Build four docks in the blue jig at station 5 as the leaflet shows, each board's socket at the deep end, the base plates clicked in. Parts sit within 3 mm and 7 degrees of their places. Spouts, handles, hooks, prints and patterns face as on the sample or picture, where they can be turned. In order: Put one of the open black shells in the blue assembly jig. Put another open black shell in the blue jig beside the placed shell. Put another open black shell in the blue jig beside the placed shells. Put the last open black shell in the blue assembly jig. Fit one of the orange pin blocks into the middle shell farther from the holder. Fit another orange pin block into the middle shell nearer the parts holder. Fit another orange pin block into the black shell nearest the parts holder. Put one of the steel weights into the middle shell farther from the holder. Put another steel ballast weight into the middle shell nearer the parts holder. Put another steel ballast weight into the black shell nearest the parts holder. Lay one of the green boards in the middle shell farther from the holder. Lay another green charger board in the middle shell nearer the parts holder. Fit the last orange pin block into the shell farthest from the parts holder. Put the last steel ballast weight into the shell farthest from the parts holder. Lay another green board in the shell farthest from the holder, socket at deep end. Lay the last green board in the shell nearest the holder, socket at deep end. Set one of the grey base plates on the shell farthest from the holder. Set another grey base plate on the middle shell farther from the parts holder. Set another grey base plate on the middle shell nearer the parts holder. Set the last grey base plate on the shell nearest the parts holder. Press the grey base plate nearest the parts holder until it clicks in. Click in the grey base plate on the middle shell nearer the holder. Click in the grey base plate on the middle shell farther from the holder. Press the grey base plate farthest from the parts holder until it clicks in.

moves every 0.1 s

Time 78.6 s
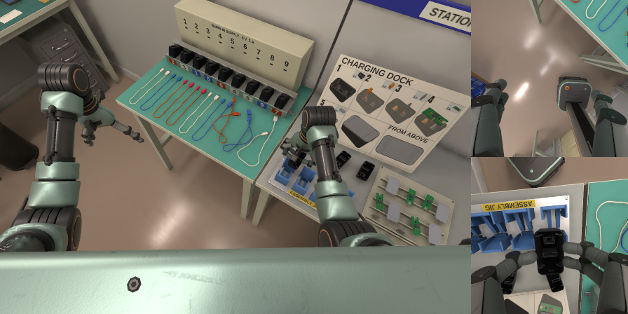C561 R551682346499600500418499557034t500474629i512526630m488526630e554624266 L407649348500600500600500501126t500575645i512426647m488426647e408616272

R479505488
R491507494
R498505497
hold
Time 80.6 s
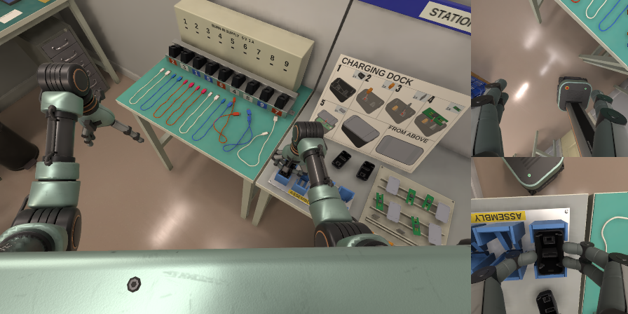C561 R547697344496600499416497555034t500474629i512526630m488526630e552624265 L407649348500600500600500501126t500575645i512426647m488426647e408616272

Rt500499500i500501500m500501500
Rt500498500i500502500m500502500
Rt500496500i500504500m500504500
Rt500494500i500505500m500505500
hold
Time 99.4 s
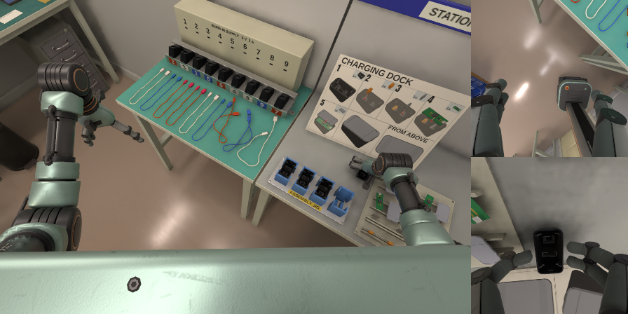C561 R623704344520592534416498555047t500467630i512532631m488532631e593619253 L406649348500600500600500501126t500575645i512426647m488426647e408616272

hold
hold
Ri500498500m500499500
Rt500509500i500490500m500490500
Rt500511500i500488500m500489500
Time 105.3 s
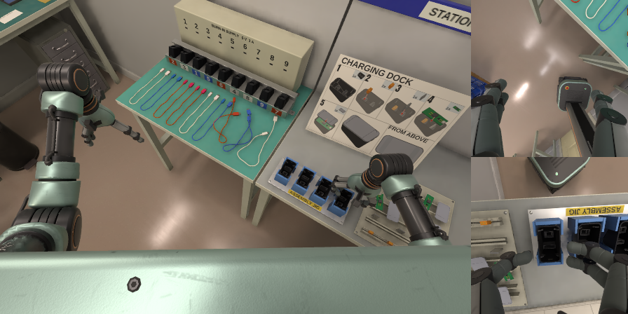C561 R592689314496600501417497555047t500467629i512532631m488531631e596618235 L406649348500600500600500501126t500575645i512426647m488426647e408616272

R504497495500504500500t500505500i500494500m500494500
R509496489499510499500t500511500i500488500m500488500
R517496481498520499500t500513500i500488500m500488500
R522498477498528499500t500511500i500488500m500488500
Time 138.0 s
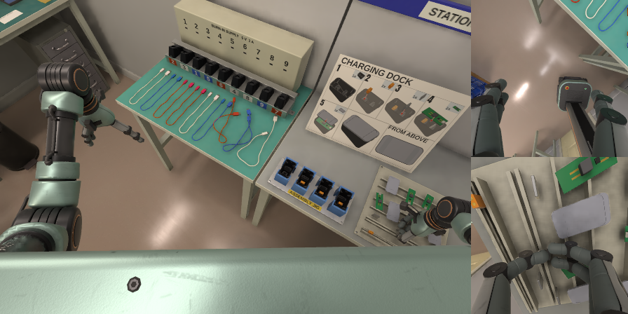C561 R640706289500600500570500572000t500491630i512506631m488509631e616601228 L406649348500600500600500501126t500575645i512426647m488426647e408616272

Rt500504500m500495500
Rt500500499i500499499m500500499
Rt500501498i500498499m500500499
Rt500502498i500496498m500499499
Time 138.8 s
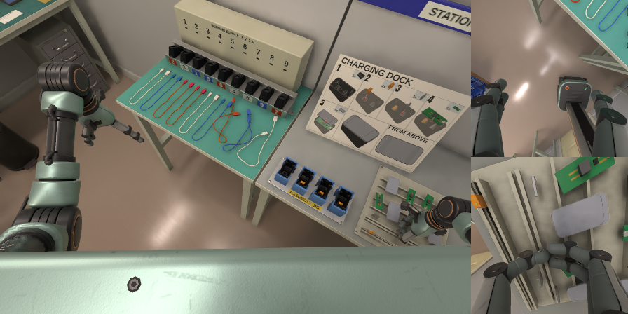C561 R640705289500600500570500572000t500491630i512506631m488507630e616601228 L406649348500600500600500501126t500575645i512426647m488426647e408616272

R495477502
R487468506500499500500
R475468513
R464474519500498500500
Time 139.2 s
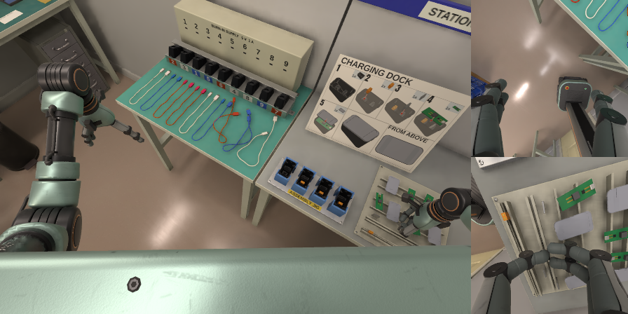C561 R634693293500600500569500572000t500491630i512506631m488507630e622592226 L406649348500600500600500501126t500575645i512426647m488426647e408616272

R456483524500497500500
R452490526500497500500
R452495526500497500500
R452496526500497500500
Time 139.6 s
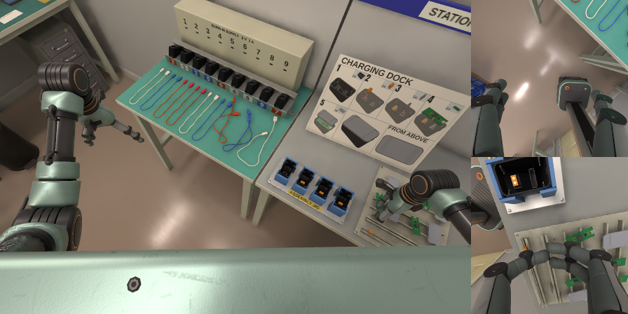C561 R617690302500600500566499575000t500491630i512506631m488507630e615602228 L406649348500600500600500501126t500575645i512426647m488426647e408616272

R451496527500496500500
R452496527500496500500
R451496527500496500500
R452496526500496500500
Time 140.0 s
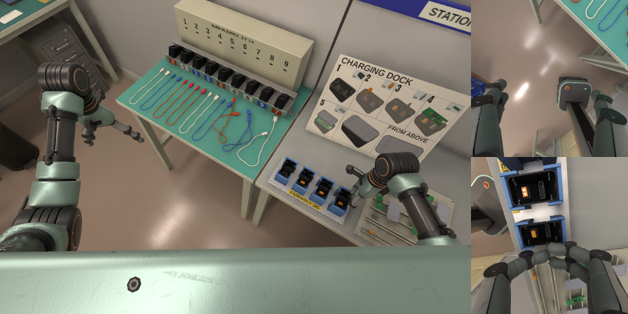C561 R595688315500600500562499579000t500491630i512506631m488507630e599617235 L406649348500600500600500501126t500575645i512426647m488426647e408616272

R451496527500496500500
R452497526500496500500
R452497526500497500500
R453498526500497500500
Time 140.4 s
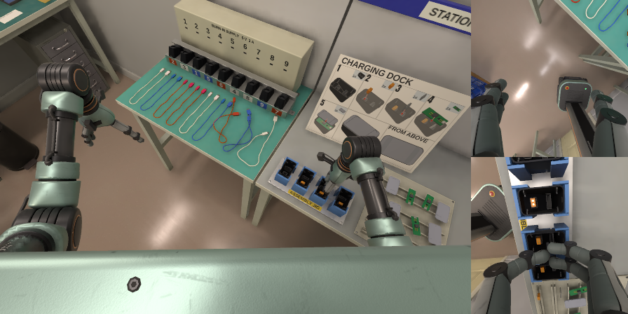C561 R578687325500600500558500582000t500491630i512506631m488507630e578626245 L407649348500600500600500501126t500575645i512426647m488426647e408616272

R456500524
R463504520500498500500
R476507513
R488509506
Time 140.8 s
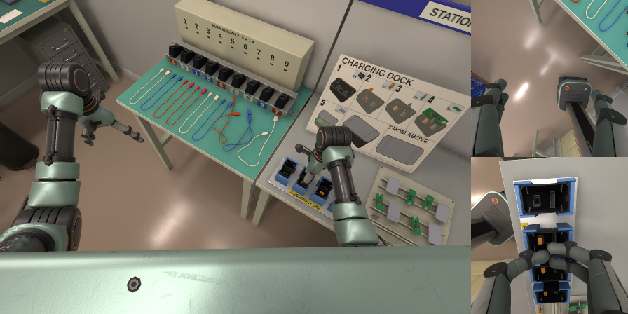C561 R564689334501600500556500583000t500491630i512506631m488507630e563627254 L407649348500600500600500501126t500575645i512426647m488426647e408616272

R497508501
hold
hold
hold
hold
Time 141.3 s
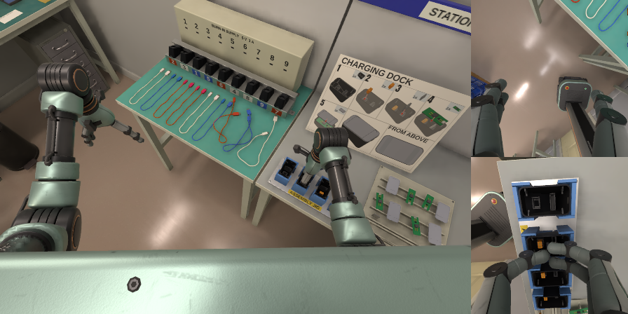C561 R562691335500600500556500583000t500491630i512506631m488507630e562627255 L406649348500600500600500501126t500575645i512426647m488426647e408616272

R502501501501501500500
R504503504501502500500
R505506505501503500500
R504509505501503500500
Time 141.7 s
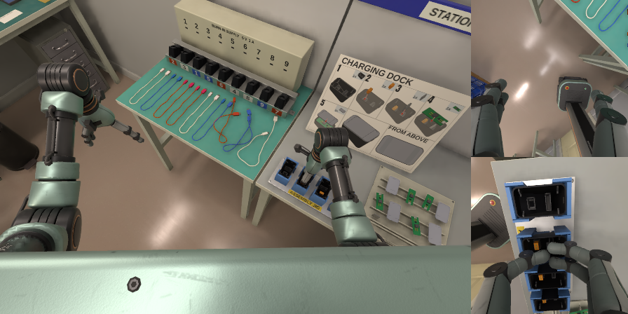C561 R563692336501600501557499582000t500491630i512506631m488507630e562627256 L407649348500600500600500501126t500575645i512426647m488426647e408616272

R502510502
R501509500
R500506499501500499500
hold
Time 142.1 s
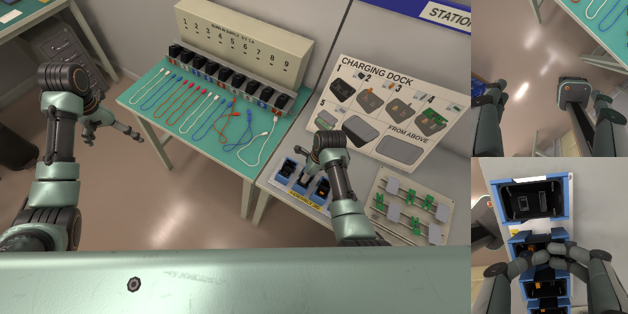C561 R564697337501600502559498581000t500491630i512506631m488507630e562627257 L407649348500600500600500501126t500575645i512426647m488426647e408616272

hold
hold
Rt500501499i500498499
Rt500500501i500499500
Rt500498500i500502500m500502500
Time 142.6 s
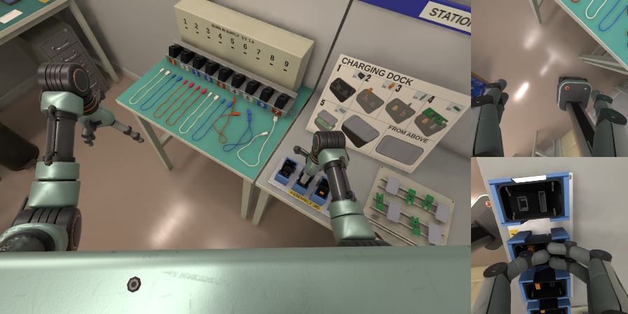C561 R564697337501600502559498581000t500490630i512506631m488506630e562627257 L407649348500600500600500501126t500575645i512426647m488426647e408616272

Rt500497500i500503500m500503500
Rt500493499i500509499m500507500
Rt500495500i500508500
Rt500497500
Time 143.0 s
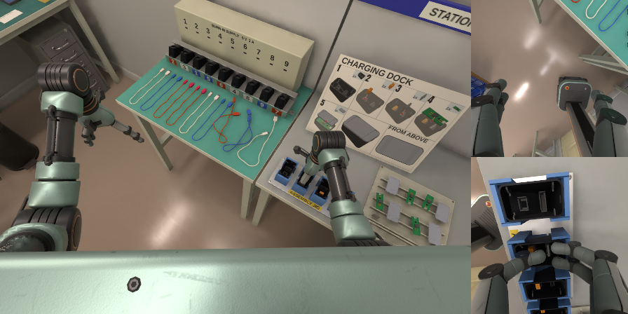C561 R564697337501600502559498581010t500485630i512512631m488512630e562627257 L407649348500600500600500501126t500575645i512426647m488426647e408616272

Ri500502500
hold
hold
R503496497
R507490494
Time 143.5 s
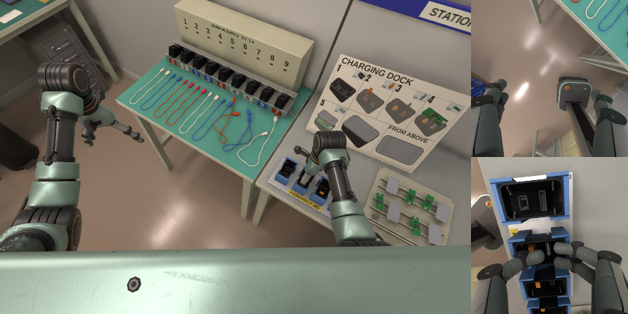C561 R565696336501600502559498581012t500484630i512514631m488513630e562627257 L407649348500600500600500501126t500575645i512426647m488426647e408616272

R517488487
R530490479
R540495471500499501500
R546497466
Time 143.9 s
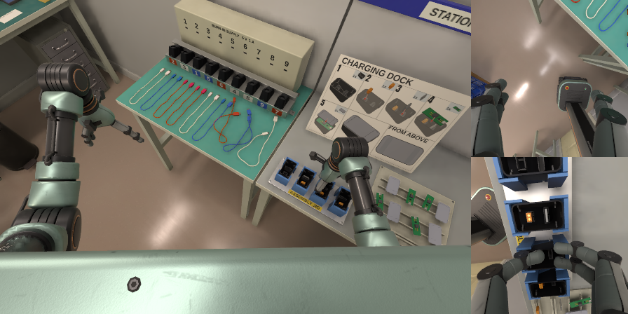C561 R577693327501600502558498581012t500484630i512514631m488513630e573627248 L407649348500600500600500501126t500575645i512426647m488426647e408616272

R548499465
R548500465499499500500
R547500465
R547499465499499500500
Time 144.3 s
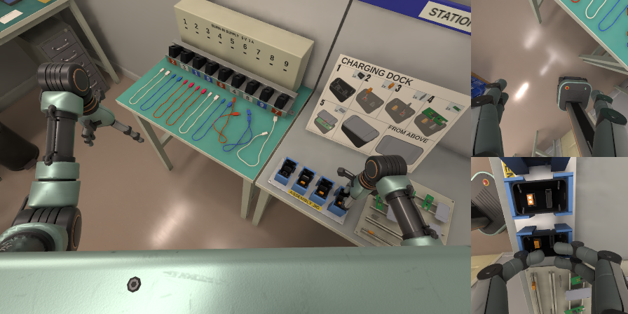C561 R594693315501600501557498582012t500484630i512514631m488513630e593620236 L406649348500600500600500501126t500575645i512426647m488426647e408616272

R547499465500498500500
R547499465
R548500465500499501500
R548499465499499501500
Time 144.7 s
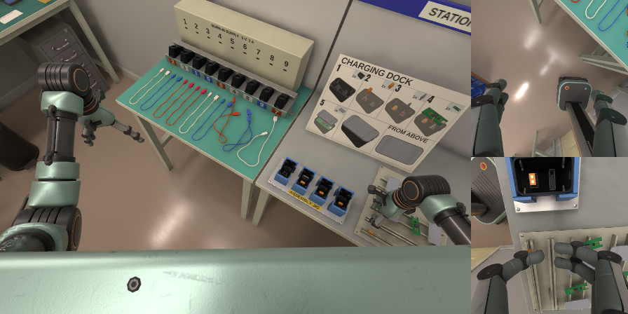C561 R616693299500600501556499583012t500484630i512514631m488513630e612604226 L406649348500600500600500501126t500575645i512426647m488426647e408616272

R547499465
R546499465500499500500
R547501465500498500500
R548503465
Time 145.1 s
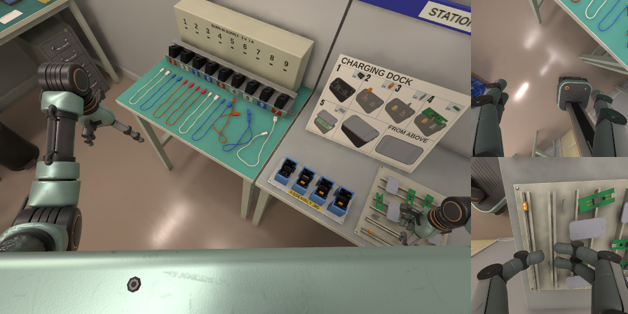C561 R632693286500600500554500584012t500484630i512514631m488513630e625586223 L406649348500600500600500501126t500575645i512426647m488426647e408616272

R543507468
R534514474
R522517482
R509515491
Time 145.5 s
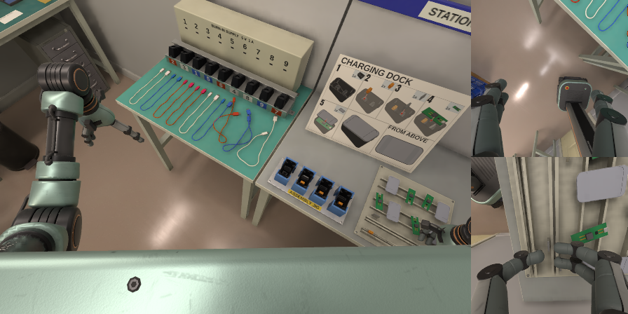C561 R647698276499600500554500584012t500484630i512514631m488513630e626585222 L406649348500600500600500501126t500575645i512426647m488426647e408616272

R502510497
hold
hold
hold
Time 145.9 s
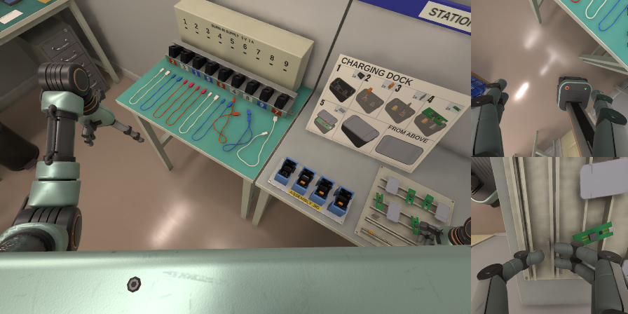C561 R648701275500600500554500584012t500484630i512514631m488513630e624588222 L406649348500600500600500501126t500575645i512426647m488426647e408616272

hold
R499501499
R498504498500499500500
R498507498
R499508499
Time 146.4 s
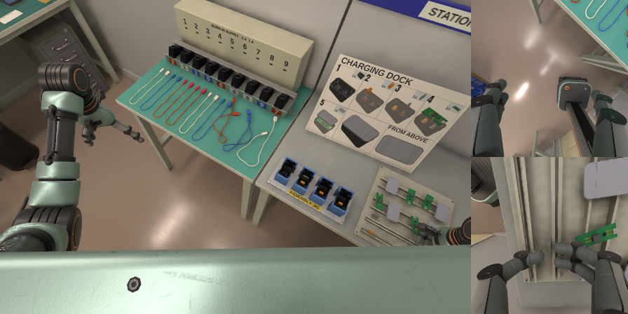C561 R648703275500600500553500585012t500484630i512514631m488513630e623590222 L406649348500600500600500501126t500575645i512426647m488426647e408616272

R500507500
R500506499
R499504499
hold
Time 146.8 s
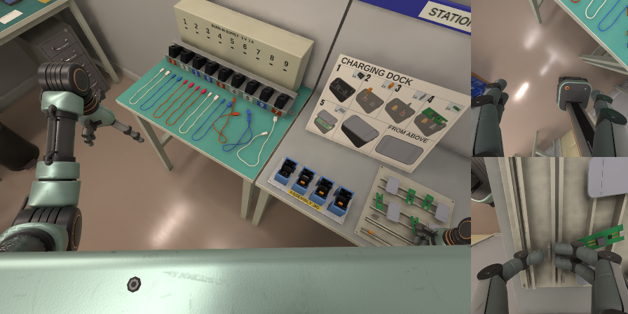C561 R648706275499600500553500585012t500484630i512514631m488513630e620594223 L406649348500600500600500501126t500575645i512426647m488426647e408616272

hold
hold
Rt500506500i500495500m500496501
hold
Rt500506499i500495500m500495500
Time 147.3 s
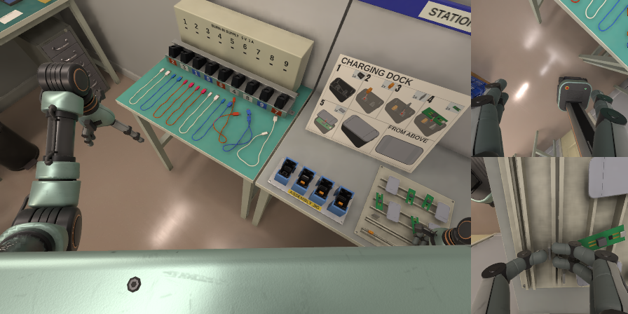C561 R648706275500600500553500585004t500489630i512510631m488511631e620594223 L406649348500600500600500501126t500575645i512426647m488426647e408616272

Rt500504500i500495500m500494500
Rt500504500i500495500m500494500
Rt500504500i500495500
Rt500500499i500499499m500499499
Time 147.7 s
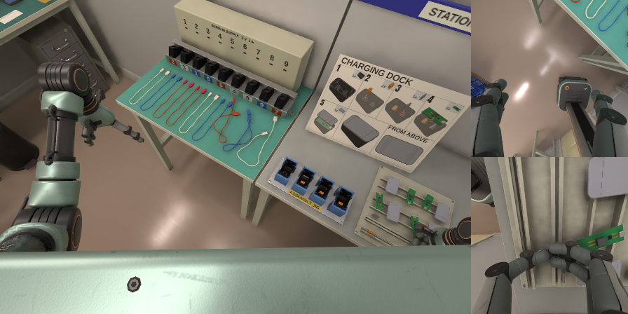C561 R648706275500600500553500585000t500491631i512507632m488507632e621594223 L406649348500600500600500501126t500575645i512426647m488426647e408616272

R500499499t500501498m500499498
R500494499
R500486499t500503499i500498499m500497499
R494476503
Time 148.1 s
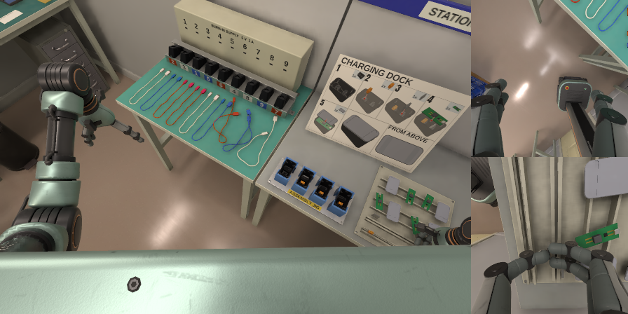C561 R648703275500600500553500585000t500491630i512507631m488507631e622591222 L406649348500600500600500501126t500575645i512426647m488426647e408616272

R484468510
R471468519
R459476526
R453486530500501500500
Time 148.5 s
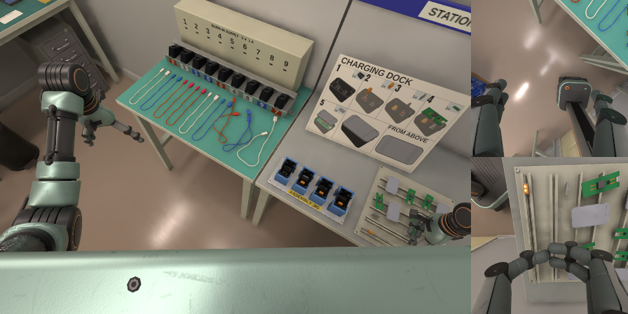C561 R635692284500600500553500585000t500491630i512507631m488506631e628581224 L406649348500600500600500501126t500575645i512426647m488426647e408616272

R452492531
R451494532500501500500
R451495532
R451495533
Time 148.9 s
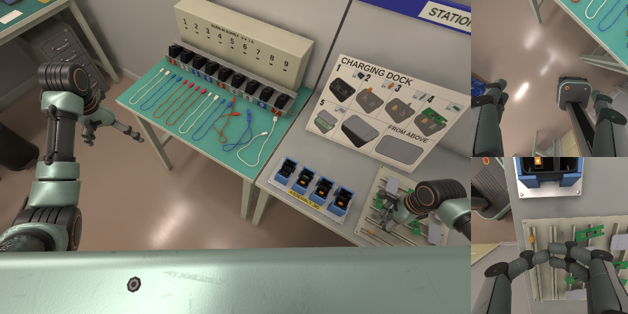C561 R616690297500600500554500584000t500491630i512507631m488506631e619596224 L406649348500600500600500501126t500575645i512426647m488426647e408616272

R452495532500501500500
R451495533
R452495532
R452496532
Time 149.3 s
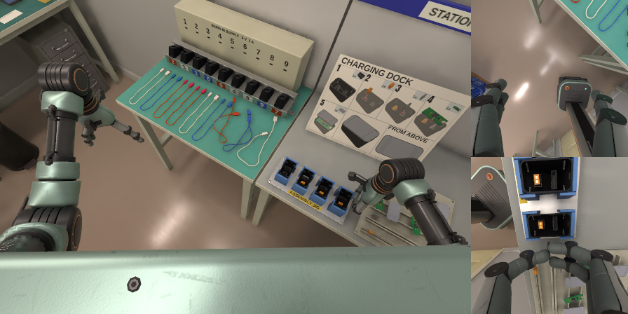C561 R596688311500600500555500584000t500491630i512507631m488506631e602614231 L406649348500600500600500501126t500575645i512426647m488426647e408616272

R451496532
R456499528500501500500
R462502524
R472505518
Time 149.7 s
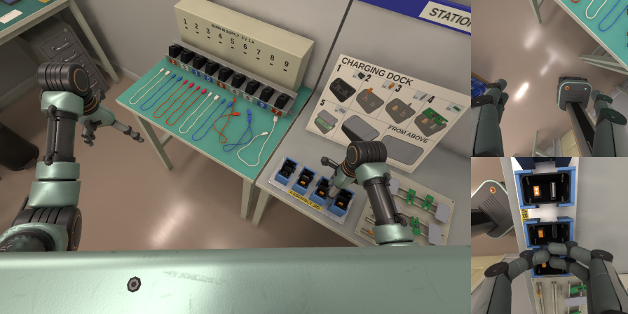C561 R580688323500600500556500583000t500491630i512507631m488506631e582625242 L407649348500600500600500501126t500575645i512426647m488426647e408616272

R486508509
R496508502
hold
hold
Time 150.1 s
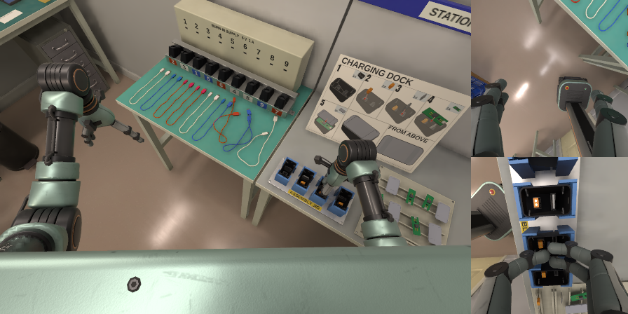C561 R577691324500600500556500583000t500491630i512507631m488506631e577626245 L407649348500600500600500501126t500575645i512426647m488426647e408616272

hold
R500500499
hold
hold
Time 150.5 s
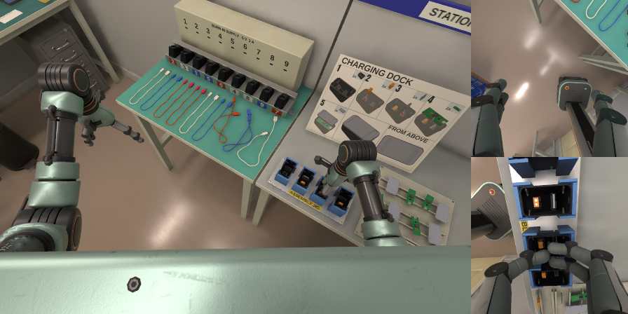C561 R577691324500600500556500583000t500491630i512507631m488506631e577626245 L407649348500600500600500501126t500575645i512426647m488426647e408616272

R502500501
R504503504
R505507506
R504510505
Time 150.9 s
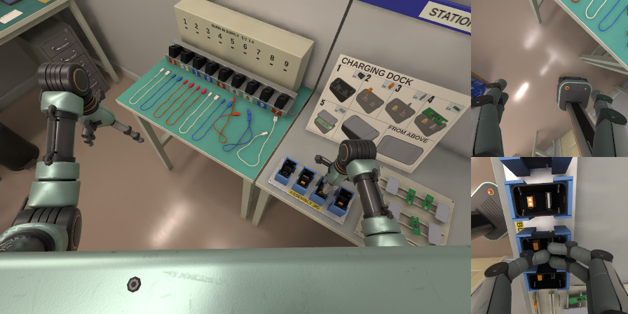C561 R579693326500600500556500583000t500491630i512507631m488506631e577626247 L407649348500600500600500501126t500575645i512426647m488426647e408616272

R502510502
R500509500
R500506499
R500502499
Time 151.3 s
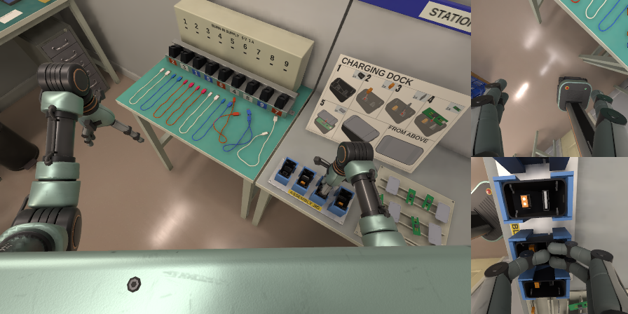C561 R579697327500600500556500583000t500491630i512507631m488506631e576626248 L407649348500600500600500501126t500575645i512426647m488426647e408616272

hold
hold
Rt500501499i500499499m500499499
Rt500500501i500499500m500499500
Rt500498500i500502500m500502500
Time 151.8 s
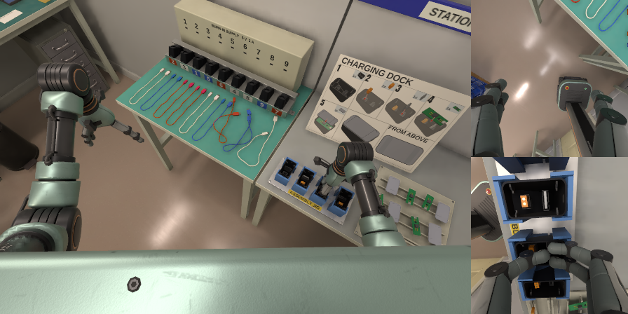C561 R579697327500600500556500583000t500491631i512506631m488506631e576626248 L407649348500600500600500501126t500575645i512426647m488426647e408616272

Rt500497500i500503500m500503500
Rt500493499i500508500m500509500
Rm500507499
hold
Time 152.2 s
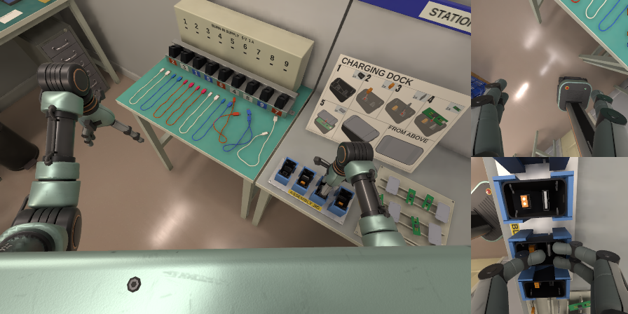C561 R579697327500600500556500583010t500486630i512512631m488512631e576626248 L407649348500600500600500501126t500575645i512426647m488426647e408616272

Rt500499500
hold
hold
R502496498
R506491495
